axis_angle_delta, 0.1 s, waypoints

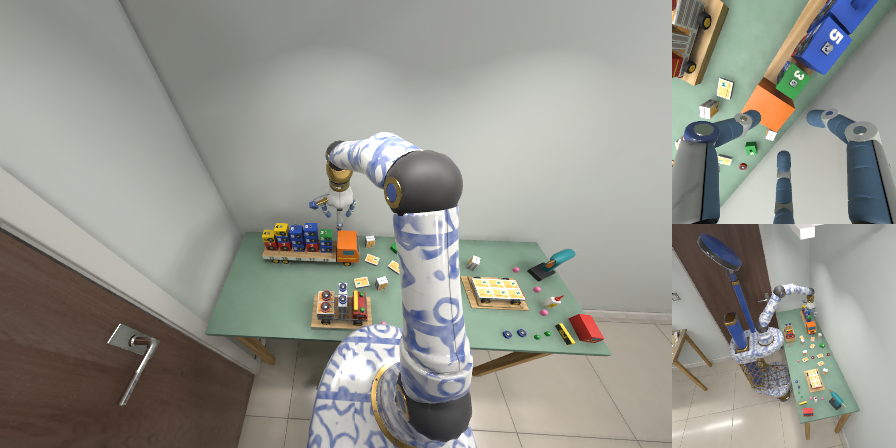R 545 179 230, 5 1 -100, 99 11 5, 60, tips 0 -38 147, 33 19 147, -33 19 147. Base. Camera 18 156 799, 66 4 -75, 6 -100 0

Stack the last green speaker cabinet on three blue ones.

position: 0.6 -4.0 0.0; rotation: 0.00 0.07 1.00 4.1; gripper: 6.0; thumb: 0.0 0.0 0.0; index: 0.0 0.0 0.0; middle: 0.1 -0.1 0.0
base: 0.0 0.1 0.0
